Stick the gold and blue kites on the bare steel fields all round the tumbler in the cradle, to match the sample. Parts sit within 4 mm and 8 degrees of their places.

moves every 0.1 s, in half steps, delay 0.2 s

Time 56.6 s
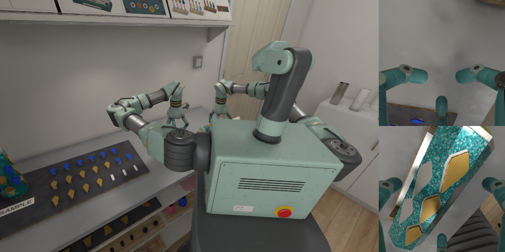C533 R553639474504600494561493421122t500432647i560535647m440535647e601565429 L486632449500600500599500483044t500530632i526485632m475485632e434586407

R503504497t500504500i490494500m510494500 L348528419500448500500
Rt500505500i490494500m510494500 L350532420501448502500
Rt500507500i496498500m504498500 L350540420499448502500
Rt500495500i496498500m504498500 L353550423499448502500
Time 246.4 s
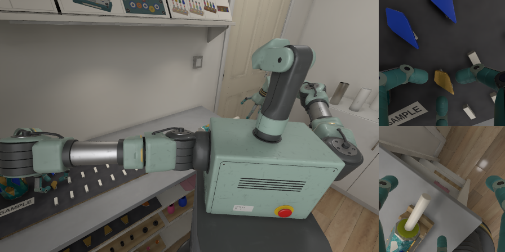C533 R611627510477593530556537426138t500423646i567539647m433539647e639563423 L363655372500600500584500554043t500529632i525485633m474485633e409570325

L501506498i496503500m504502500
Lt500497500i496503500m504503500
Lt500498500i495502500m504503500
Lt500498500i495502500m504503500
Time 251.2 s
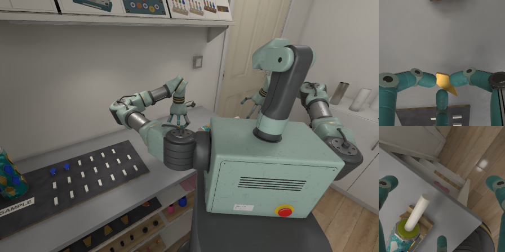C533 R611627510477593530556537426138t500423646i567539647m433539647e639562423 L495626450500600500586500449021t500520632i515491633m485492633e436585410

L651496584502534499500t500494496i496506496
L650498582502534499500m504504497
L650502582502536499500
L648504582502534499500m503504497e679482546
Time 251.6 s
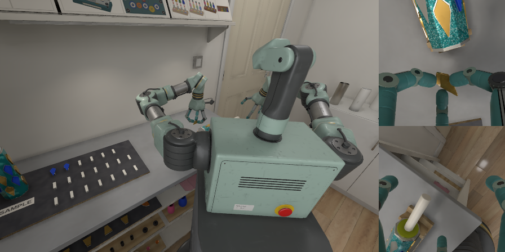C533 R611627510477593530556537426138t500423646i567539647m433539647e639562423 L520625465500600499575499433021t500520632i515491633m485492633e459581425

L643508580502534499500e680488529
L636510576502532499500e689490516
L619516566502528499500
L599522556504524499500
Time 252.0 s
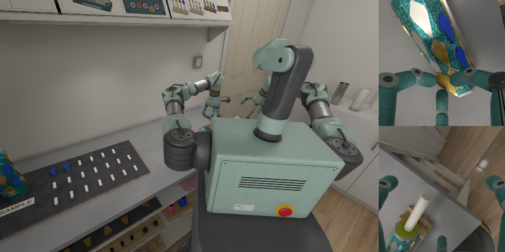C533 R611627510477593530556538426138t500423646i567539647m433539647e639562423 L544627478500600499560499420021t500521632i515492633m485492633e486577433

L574524542504520499500
L543516525
L517508509
L502502501t500495497i497504497m501503498
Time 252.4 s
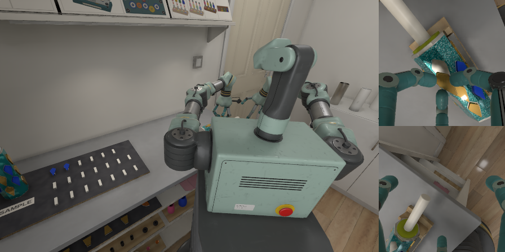C533 R611627510477593530556538426138t500423646i567539647m433539647e639562423 L560630488500600499549499413021t500521632i515492633m485492633e513576433

hold
hold
Lm501503499
hold
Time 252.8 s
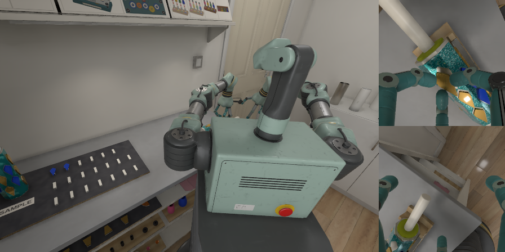C533 R611627510477593530556538426138t500423646i567539647m433539647e639562423 L562631489500600500548500412021t500521632i515491633m485492632e519576432

hold
L494498494
L491498492
L491498490
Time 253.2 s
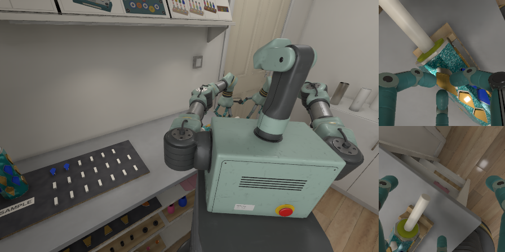C533 R611627510477593530556538426138t500423646i567539647m433539647e639562423 L562631489500600500548500412021t500521632i515491633m485492632e519576432

hold
hold
hold
hold
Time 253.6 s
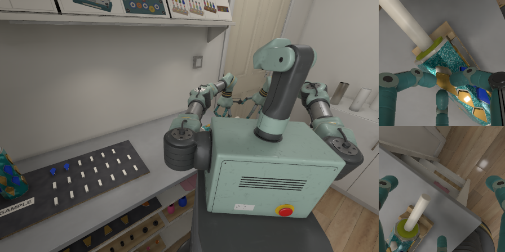C533 R611627510477593530556538426138t500423646i567539647m433539647e639562423 L561631489500600500548500412021t500521632i515491633m485492632e517576432

L498508494
L498520494498498501500
L498528494
L498528494
L496520495
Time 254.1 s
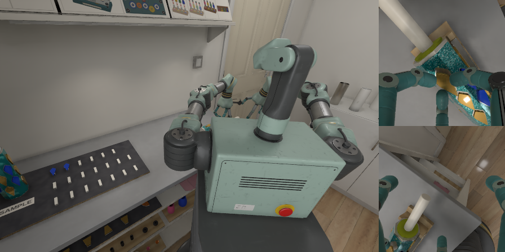C533 R611627510477593530556538426138t500423646i567539647m433539647e639562423 L561633489500600500548500412021t500521632i515491633m485492632e517577432

hold
hold
Li497505498m503504498
Lt500494497i496506497
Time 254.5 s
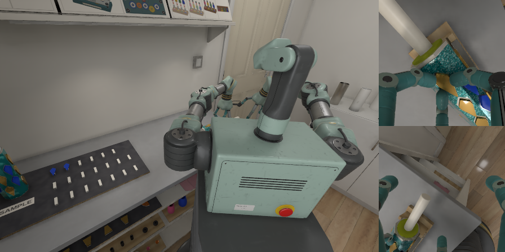C533 R611627510477593530556538426138t500423646i567539647m433539647e639562423 L561636489500600499549500413021t500521632i515491633m485492633e519579432

Lm504504497
Lt500497499i498503499m502502499
L496502495t500500501i499500500m500500501
L496500495t500502500i501499500m499499500
L494496495t500503500i503499500m497499500
L494490495t500505500i504498500m496498500
L494482495t500508500i510494500m490494500
L487472491502498499500t500506501i510494500m491494500
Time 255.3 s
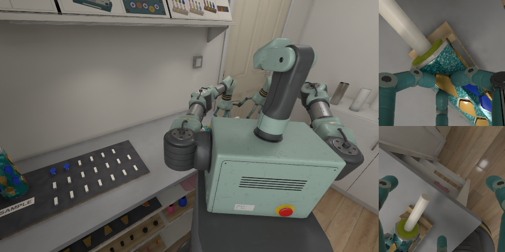C533 R611627510477593530556538426138t500423646i567539647m433539647e639562423 L561636489500600499549499413024t500523631i516491632m484491632e519579432

L469468482502496499500i507496500m494496500
R483494486499500498500 L441468470500490500500
R455486470494498495500 L409472457500482500500i501500500
R427480451489498493500e486486502 L383478446500474500500e347514507
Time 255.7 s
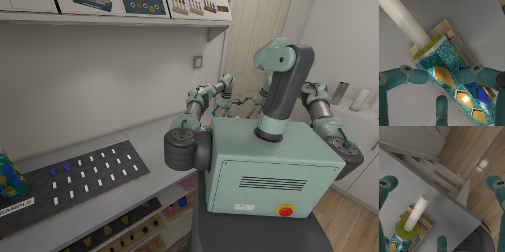C533 R611627510477593530556538426138t500423646i567539647m433539647e639562423 L559632488500600500550500413043t500530632i525485632m475485633e515577433

R396478433484500488500e456456505 L361484436500470500500e334522492
R379482424481500485500 L349488429498466499500
R367486419478500482500 L342490427498464499500
R362492419475500480500 L337494426498462501500
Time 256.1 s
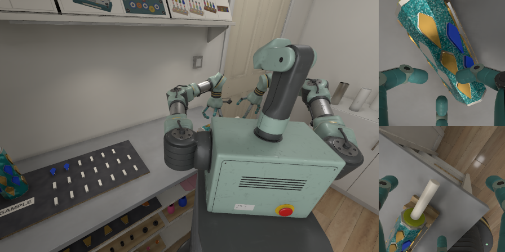C533 R599625502481595524558531425138t500423646i567539647m433539647e638558423 L541629480500600501561501421043t500530632i526485632m475485633e491579434

R360498419475500480500 L339498426498462501500e344522441
R363506421475500480500 L339500426498464501500
R363514422476500482500 L339500426498464501500
R368522425476500482500 L339502426498464501500
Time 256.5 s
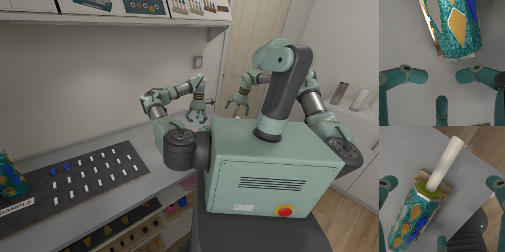C533 R578624489491599511560514422138t500423646i567539647m433539647e623549424 L515628468500600500576500435043t500530632i526485632m475485633e463581427

R383538433478500484500 L341502425498464501500
R408544444481500487500 L344504426500464500500e382512394
R445534463 L344504426500464500500e393508388
L346506426499462502500e401504382
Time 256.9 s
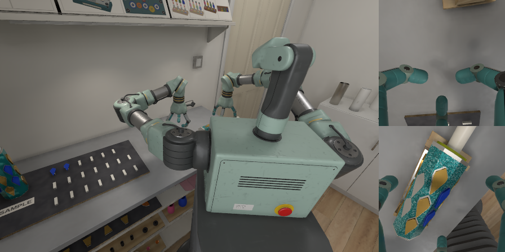C533 R557629478502600499561498421138t500423646i567539647m433539647e603550426 L489629456501600500588500452043t500530632i526485632m475485633e439584412

R495504491 L344504426499462502500e410496375
L344506428499464502500
R503498497500500500500 L344510426500464500500
R501498498 L358508432500468500500
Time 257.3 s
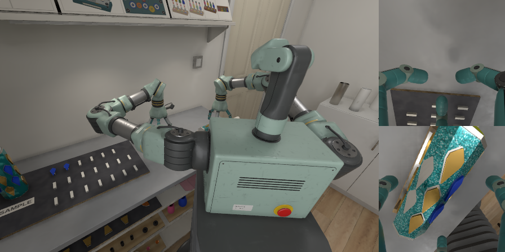C533 R552632474504600495561493421138t500423646i567539647m433539647e596553426 L463630445500600500596500471043t500530632i526485632m475485633e422584393

L402504453500476500500
L451500475
L485498492
hold
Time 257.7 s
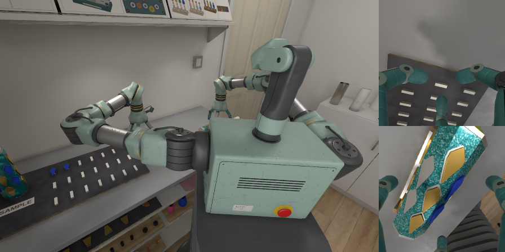C533 R552632474504600495561493421138t500423646i567539647m433539647e595554426 L442632435501600500599499487043t500530632i526485632m475485633e412582372

hold
hold
hold
hold
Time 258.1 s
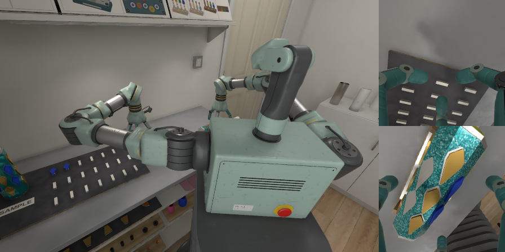C533 R552632475504600495561493421138t500423646i567539647m433539647e595554427 L441632435500600500599500489043t500530632i526485632m475485633e411582371

R505496496 L506496500
hold
hold
R503496497
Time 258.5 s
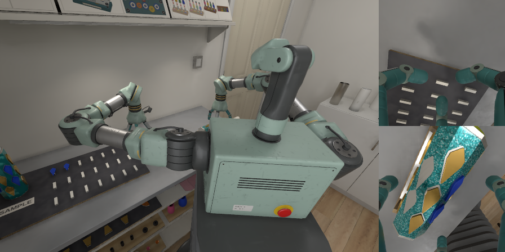C533 R552632474504600495561493421138t500423646i567539647m433539647e595554426 L441632435500600500599500489043t500530632i526485632m475485633e411582371

hold
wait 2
R502542499t500507500i494496500m506496500e495544510 L453502475500490500500
R502580501t500512500i490494500m510494500e490570516 L402508454500478500500
R502580499t500511500i491494500m510494500e488570516 L361514436500468500500
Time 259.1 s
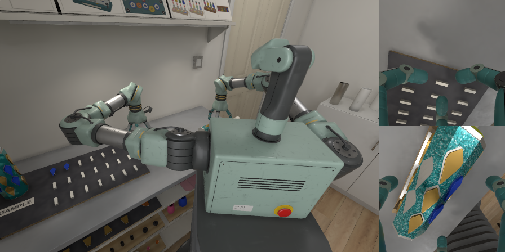C533 R552632475504600495561493421138t500423646i567539647m433539647e596554426 L441632435500600500599500489043t500530632i526485632m475485633e412582371

R501546498500500500500t500507500i491495500m509495500 L347516430500464500500
Rt500504500i491495500m510494500 L344518426501464502500
Rt500495501i490495500m510494500 L343518424501464502500
Rt500492500i491495500m510494500 L346522426501464502500
